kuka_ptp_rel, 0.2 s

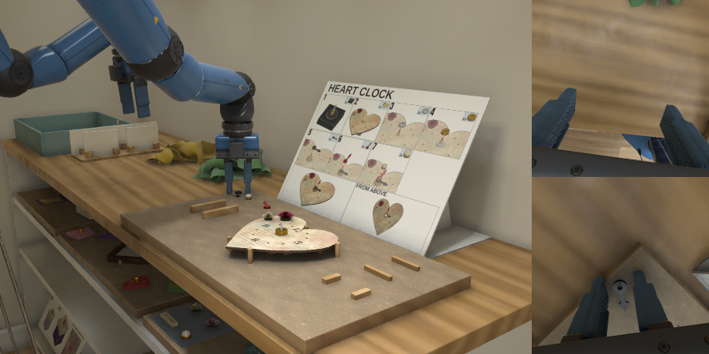R joints -13 40 40 0 -80 157, 632 -84 34, 0 1 -100, 59 -81 -1, 30. L joints 1 29 88 3 -113 160, 601 213 192, 7 -5 -100, -35 -94 3, 94. Torso joints 780. Base. Camera -329 -886 384, 77 58 -25, 60 -80 -1

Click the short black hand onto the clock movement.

R: PTP_REL {A1 -0.02, A2 -0.18, A3 0.34, A4 -0.01, A5 -0.17, A6 0.03}
R: GRIP(0.0)
L: PTP_REL {A1 0.00, A2 -0.03, A3 0.08, A4 0.00, A5 -0.03, A6 0.00}
